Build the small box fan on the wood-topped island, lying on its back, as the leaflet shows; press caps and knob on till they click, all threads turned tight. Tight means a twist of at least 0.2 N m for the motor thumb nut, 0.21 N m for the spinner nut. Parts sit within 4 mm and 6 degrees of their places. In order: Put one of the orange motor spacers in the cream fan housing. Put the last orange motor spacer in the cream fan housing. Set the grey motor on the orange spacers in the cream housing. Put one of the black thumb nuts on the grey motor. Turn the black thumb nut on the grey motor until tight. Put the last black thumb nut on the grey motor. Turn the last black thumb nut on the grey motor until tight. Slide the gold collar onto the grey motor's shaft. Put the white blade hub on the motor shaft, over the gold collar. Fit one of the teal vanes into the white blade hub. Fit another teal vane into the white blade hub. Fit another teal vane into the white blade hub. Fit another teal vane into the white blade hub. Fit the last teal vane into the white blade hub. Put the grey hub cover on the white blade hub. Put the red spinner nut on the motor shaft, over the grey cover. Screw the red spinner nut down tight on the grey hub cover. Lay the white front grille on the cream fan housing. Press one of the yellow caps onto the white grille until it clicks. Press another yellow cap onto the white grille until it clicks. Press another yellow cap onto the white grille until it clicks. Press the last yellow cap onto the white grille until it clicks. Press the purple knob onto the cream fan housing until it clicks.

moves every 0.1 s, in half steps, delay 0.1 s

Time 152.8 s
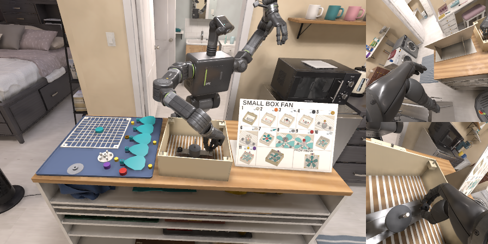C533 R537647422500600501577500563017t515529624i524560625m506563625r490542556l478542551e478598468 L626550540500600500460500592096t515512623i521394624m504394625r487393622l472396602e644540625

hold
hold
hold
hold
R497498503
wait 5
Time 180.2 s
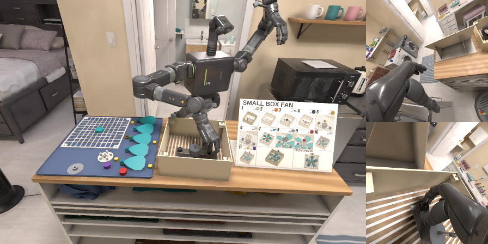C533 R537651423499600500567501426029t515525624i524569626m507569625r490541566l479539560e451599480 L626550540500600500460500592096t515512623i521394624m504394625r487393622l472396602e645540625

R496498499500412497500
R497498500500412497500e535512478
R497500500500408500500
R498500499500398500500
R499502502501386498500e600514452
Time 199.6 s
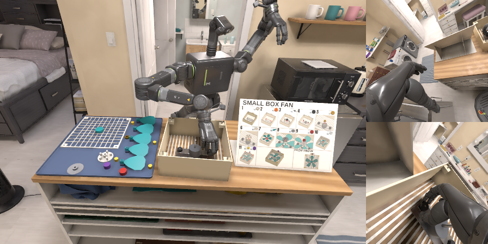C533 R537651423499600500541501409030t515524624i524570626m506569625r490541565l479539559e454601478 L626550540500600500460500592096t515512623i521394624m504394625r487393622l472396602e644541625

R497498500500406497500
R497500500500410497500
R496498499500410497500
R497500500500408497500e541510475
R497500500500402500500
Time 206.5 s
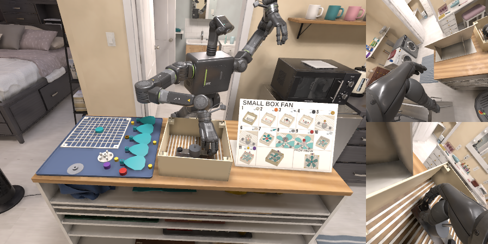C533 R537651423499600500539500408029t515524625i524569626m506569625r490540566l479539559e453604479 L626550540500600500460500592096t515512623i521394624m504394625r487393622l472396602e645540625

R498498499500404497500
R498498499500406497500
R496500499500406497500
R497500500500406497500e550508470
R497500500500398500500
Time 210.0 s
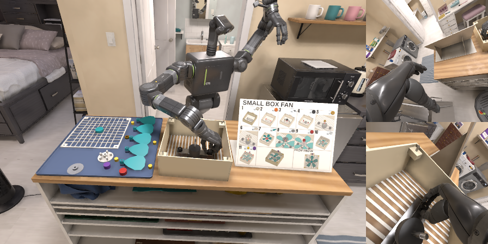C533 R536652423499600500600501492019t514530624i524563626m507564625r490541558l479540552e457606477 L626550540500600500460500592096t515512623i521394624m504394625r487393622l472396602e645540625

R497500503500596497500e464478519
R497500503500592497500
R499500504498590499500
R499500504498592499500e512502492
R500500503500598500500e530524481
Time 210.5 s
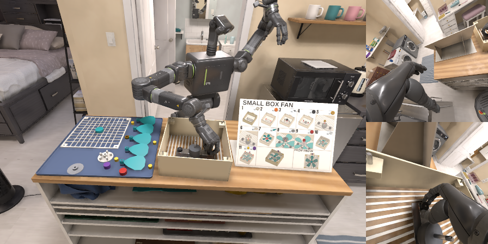C533 R536652423500600500572500430019t514530624i524563626m507564625r490541557l478541552e450602481 L626550540500600500460500592096t515512623i521394624m504394625r487393622l472396602e645540625

R499500502500606500500
R499500502499614502500
R499500502499618502500
R499500502499584502500
R497500500499540502500
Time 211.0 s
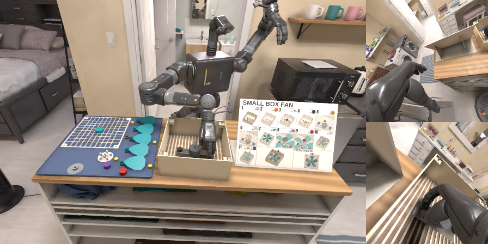C533 R537652423501600499486499401018t515531624i524563626m507565625r490541557l478541552e463606474 L626550540500600500460500592096t515512623i521394624m504394625r487393622l472396602e645540625

R496500502
Rt503505499i499496499r500501500l500500501
Rt502505499r500501501
hold
Rr500500501l501499501
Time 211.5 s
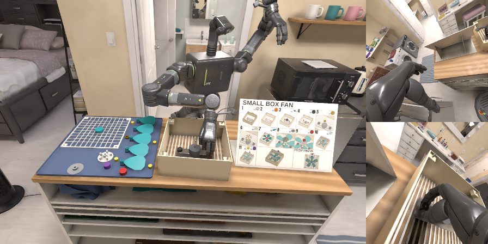C533 R537652423500600499482499402018t516530624i524563626m507564625r490542559l478540553e464606473 L626550540500600500460500592096t515512623i521394624m504394625r487393622l472396602e644540625

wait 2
Rt500503499i499498499m500498499
Rt500501500i500499500m500499500
Rt500499500i500501500m500501500l500501500
Rt500498500i500502500m500502500
Rt500498500i500502500m500502500
Rt500497500i500503500m500503500
Rt500497500i500503500m500503500
Ri500504500m500502500r500500502l500499502
Ri500502500r500499505l501498503
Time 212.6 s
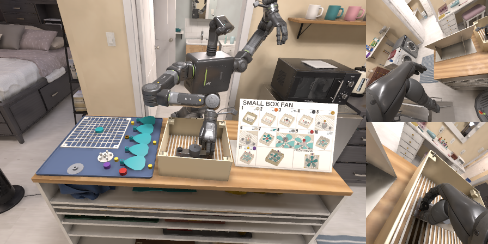C533 R537652423500600499482499402028t516526624i524568626m507569625r490542559l478541554e464606473 L626550540500600500460500592096t515512623i521394624m504394625r487393622l472396602e645540625

Rt499499500l501499504
Rr500498503l501499503
R497498500r500500502l500500502
R497498500500478500500r500500502l500500502
R497496500500434500500
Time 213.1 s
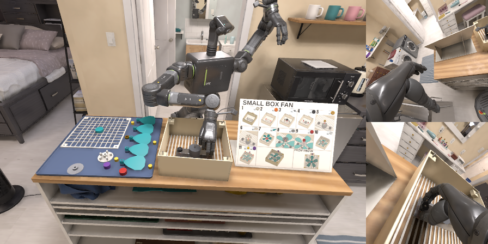C533 R537651423500600499482499402029t515525624i524569626m507569625r490540565l479539558e464606473 L626550540500600500460500592096t515512623i521394624m504394625r487393622l472396602e645540625

R496496502500400500500e438496531
R495496503500390500500e445484529
R496496502500392497500
R497498500500398497500
R497496497500404497500
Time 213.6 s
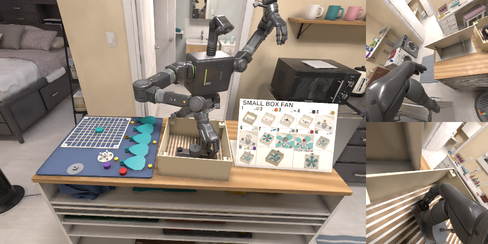C533 R537651423499600500558500418030t515525624i524569626m507569625r490541566l478539560e452604480 L626550540500600500460500592096t515512623i521394624m504394625r487393622l472396602e645540625

R497498497500406497500
R497498500500406497500
R497500500500406500500e544506474
R497500500500402500500
R498498499500390500500
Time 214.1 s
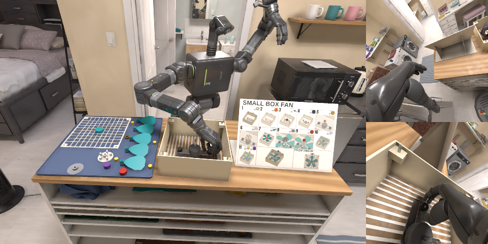C533 R536651423499600500600501491030t515525624i524569626m507569625r490541566l478539560e457606477 L626550540500600500460500592096t515512623i521394624m504394625r487393622l472396602e645541625

R499500502501382498500e614504451
R499504502498374499500
R499504502498390499500
R500502503500432500500
hold
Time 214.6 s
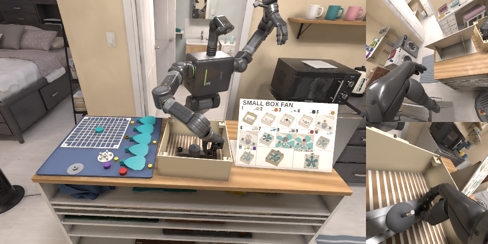C533 R537651422501600500573499569030t515525624i524569626m507569625r490541566l478539560e478607469 L626550540500600500460500592096t515512623i521394624m504394625r487393622l472396602e645540625

R493500502500496503500
hold
R496500502
hold
hold
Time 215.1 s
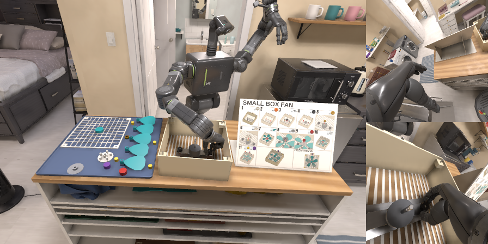C533 R537652422500600500569500572030t515525624i524569626m507569625r490541566l478539560e482606468 L626550540500600500460500592096t515512623i521394624m504394625r487393622l472396602e644540625

hold
R496500502
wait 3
Rt500505500i499493499m500495500
hold
R496498502t500505500i500494500m500495500
Rt500502500i501500500m500495500
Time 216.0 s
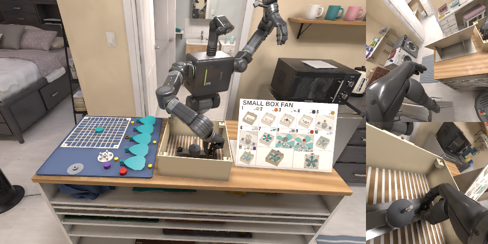C533 R537652422500600500569500572021t515528625i524564625m507565625r490541566l478539560e482606468 L626550540500600500460500592096t515512623i521394624m504394625r487393622l472396602e645540625

Rt500499500m500495500
Rt501506498i499495498m499497498
Rt501514496i498491498m499494497r500500497l500500497
Rt501517495i498490498m499493496l501500497
Rr500500497
Rm500492497r500500497l501501498
Rt502514496m500493497l501501498
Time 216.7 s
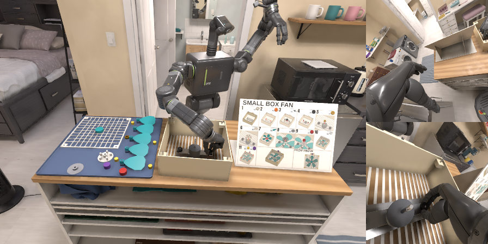C533 R537651422500600500569500572017t514531624i524563626m506563625r490541562l479539557e482606468 L626550540500600500460500592096t515512623i521394624m504394625r487393622l472396602e645540625

Rr500500497l500500498
R497500500498506499500l500500498
R497500500498524499500r500501497l500500498
R497500500500540500500t502516495i498490497l500501498
R497500500500548500500t503518494i498489496m500491496r500501498l500501498e458504511
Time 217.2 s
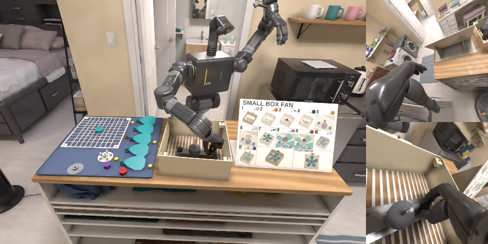C533 R537651422500600500578500563017t514531624i524563626m506563625r490541558l479540553e478607469 L626550540500600500460500592096t515512623i521394624m504394625r487393622l472396602e645540625

R497500500500548500500t503520493i498488496m500490496r500501498
R497500500498546499500t503521493i498487496l500501499
R496500502498546499500r499501499
R497500503498546499500e464498511
R497500500501546498500
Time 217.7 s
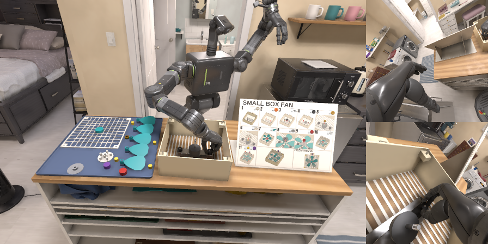C533 R537651422500600500595500532017t514531624i524563626m507562625r490542556l478542551e468608472 L626550540500600500460500592096t515512623i521394624m504394625r487393622l472396602e645540625

R497500500501544498500t503516495i498490497m499493497r500501499
R497500500500544500500t502514496i499491497m499494498
R497500500498546499500
R497500500498546499500
R496500502498544499500t503516495i498491497e478486510
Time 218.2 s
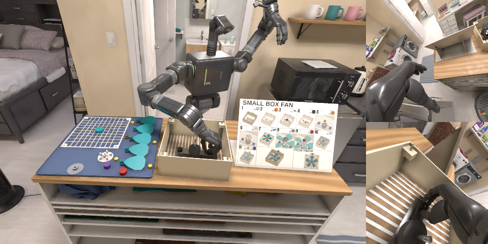C533 R536651422500600500600500491017t513530624i525562625m506562625r490543556l478542551e457607477 L626550540500600500460500592096t515512623i521394624m504394625r487393622l472396602e645540625

R497500500500544500500t504518494i497490497m500492497
R497500500500546500500t505521493i497489496m500491496
R497500500500546500500t505522493i497488496
R497500500500546500500
R497500500500544500500
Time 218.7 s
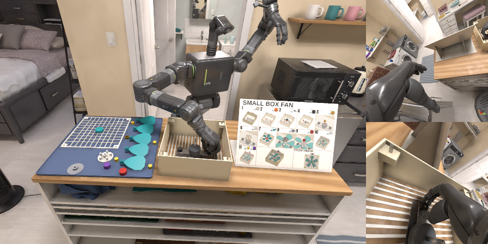C533 R537652422500600500591500459017t513530624i524562625m506562625r490543556l478542551e452604479 L626550540500600500460500592096t515512623i521394624m504394625r487393622l472396602e645540625

R497500500500544500500
R497500500498546499500t507522492
R497500500500546500500
R497500500500546500500
R497500500500546500500t509522492
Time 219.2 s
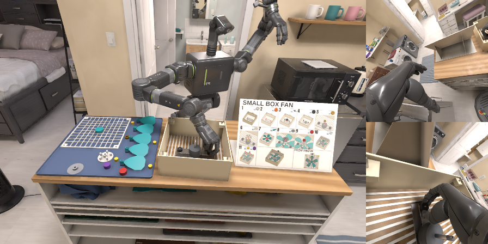C533 R537651423500600500570500429017t511530624i524561625m506563625r490543556l478542551e450603481 L626550540500600500460500592096t515512623i521394624m504394625r487393622l472396602e645540625

R496500499500546500500
R496500499500546500500e524492484
R494500498500542500500
R493500499500532500500t510522493m499489496
R493500499500522500500
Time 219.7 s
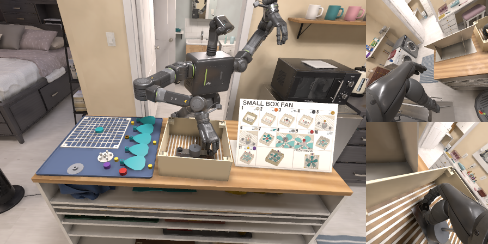C533 R537651423501600499542499409016t511530624i524560625m506564625r490543556l478542551e452602479 L626550540500600500460500592096t515512623i521394624m504394625r487393622l472396602e645540625

R493500499500518503500
R493500499500516503500
R493500499502516501500
R493500499500518500500t511522492
R493500499500518500500
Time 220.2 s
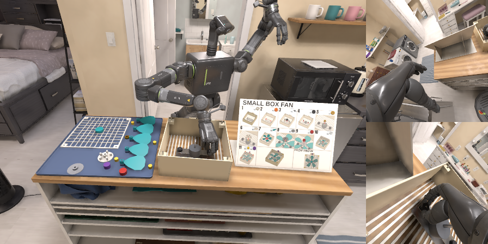C533 R537651423501600499528499404016t512531624i524560625m506563626r490543556l478542551e454602478 L626550540500600500460500592096t515512623i521394624m504394625r487393622l472396602e644540625

R493500499502518501500
R493500499502516501500
R493500499502516501500
R491500498500518500500t512522492
R491500498500518500500
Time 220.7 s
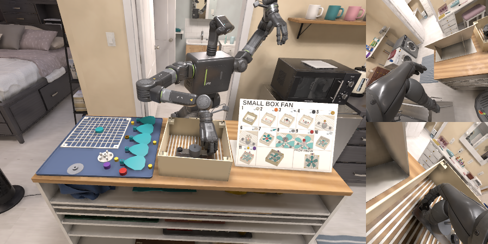C533 R537651423501600499517499402015t512531624i524560625m506564626r490543556l478542551e456602477 L626550540500600500460500592096t515512623i521394624m504394625r487393622l472396602e644540625

R496500502500496500500
hold
hold
hold
hold
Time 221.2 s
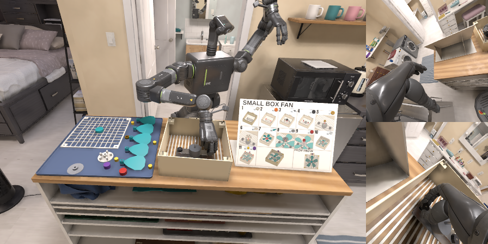C533 R537651423501600499518499402016t513531624i524560625m506563626r490543556l478542551e456603477 L626550540500600500460500592096t515512623i521394624m504394625r487393622l472396602e644540625

R497500500502502501500t508515496i498493498m500492497
R497498500503502503500t502504499i499498499m500497499
Rt500499500i500501500m500501500
Rt500499500i500502500m500501500
R496492502t501499500i500502500m500502500
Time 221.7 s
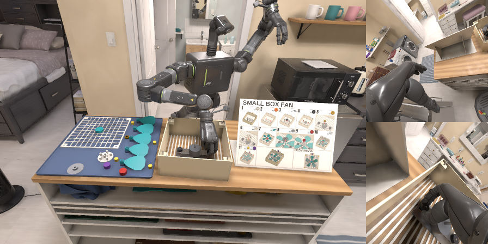C533 R537651423500600500518500402019t513529624i524561625m506565626r490543556l478542551e457602476 L626550540500600500460500592096t515512623i521394624m504394625r487393622l472396602e645540625

R497482503t501498500i500502500m500502500
R497474503t501494500i500507500m500506500r500499502l500499501
R499474502t501495500i499507500m500504500r500498504l501498503
R497482500t501497500r500497505l501497504
Rm501500499r500499506l501499505
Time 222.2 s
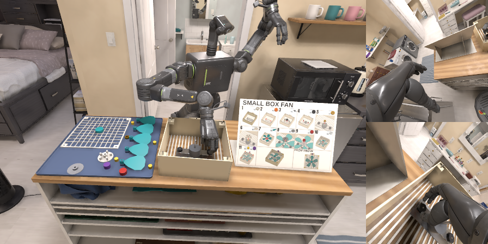C533 R537647423500600500517500402031t514524624i524569625m506570626r490541559l478540553e457601476 L626550540500600500460500592096t515512623i521394624m504394625r487393622l472396602e645540625

hold
Rr500500504l500500503
Rt501500500
Rt501499501i500502501
Rt500492502i499510502m499492496
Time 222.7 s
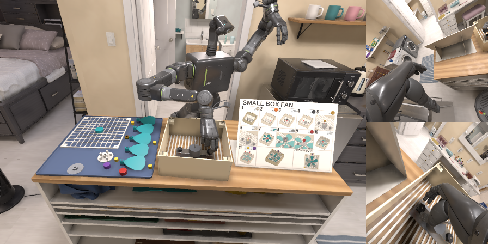C533 R537646423500600500517500402032t515523624i523571625m507570625r490540565l478539558e457601476 L626550540500600500460500592096t515512623i521394624m504394625r487393622l472396602e645540625

Rt500479502i496522502m498481479
Rt500472499i495528498m499475461r500500501l501500501
Rt500474497i494523496m501484459
Ri495513497m501496477
Rm501498491
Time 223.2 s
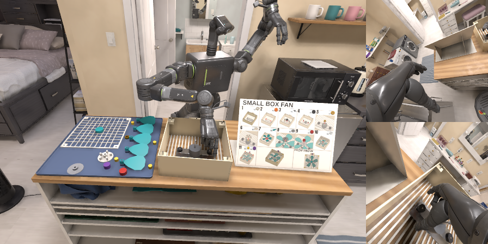C533 R537646423500600500517500402070t515490624i516605624m506544579r490540566l479539559e457601476 L626550540500600500460500592096t515512623i521394624m504394625r487393622l472396602e645540625

Rm500500495
hold
R496490502t501509501i500495501
R495472503t501515501i500489501
R482458505t500514499i500488501
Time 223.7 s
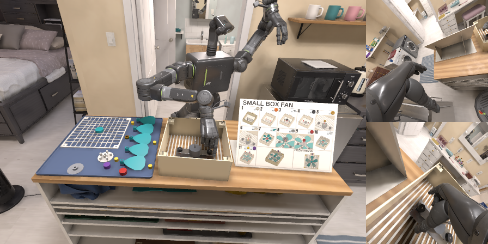C533 R537644423500600500517500402059t515497624i515598626m506544574r490540566l479539559e457600476 L626550540500600500460500592096t515512623i521394624m504394625r487393622l472396602e645540625

R461452511500502500500t500511493i500492498
R430454519500504500500t500511487i500491490
R401456528500506500500t500510485i500489483e435486544
R380458533500506500500t501510489i501490485e420486560
R371458535501506498500t501510495i501491492
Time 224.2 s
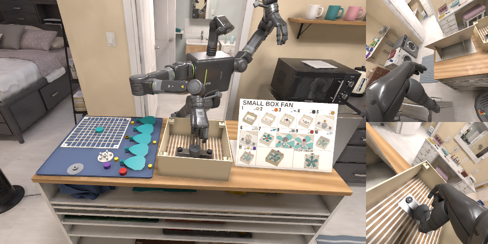C533 R523635427500600500515500401032t516514610i515580612m506544574r490540566l479539559e448598482 L626550540500600500460500592096t515512623i521394624m504394625r487393622l472396602e645540625

R369458537501506498500t500501500i500501501
R368458538500506500500t500505498i501494498m500500498r500500498l500500499
R368464538500506500500t500503499i501495499m501500500r500500501l500500501
R365474536502508501500i500499498m500500501r500500501l500500501
R364496537502508501500t501500500i500499500r500500501
